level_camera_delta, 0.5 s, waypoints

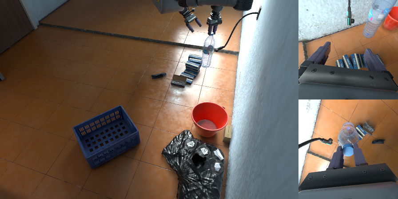R 445 857 1451, -1 100 0, -93 -1 -36, 30. L 382 960 1719, 58 59 -57, -76 13 -64, 94. Base. Camera 1398, -3 74 67, 100 5 0

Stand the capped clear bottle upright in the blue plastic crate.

R500500500500500500470 L500499499499499500500 B473463453
